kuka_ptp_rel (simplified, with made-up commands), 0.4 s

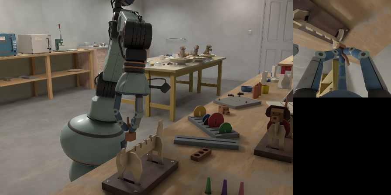R joints 75 33 65 5 71 41, 150 -606 191, -7 -18 -98, -44 -88 19, 5, tips 0 -9 145, 11 6 145, -9 5 146. Torso joints 159. Base. Camera 254 -1340 452, -8 97 -23, 100 8 0

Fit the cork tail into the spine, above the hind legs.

PTP_REL {A1 0.84, A2 3.90, A3 -5.60, A4 -1.81, A5 2.78, A6 1.91}
GRIP(0.0)
SET_index({index_x -1.0, index_y 1.2, index_z -0.4})
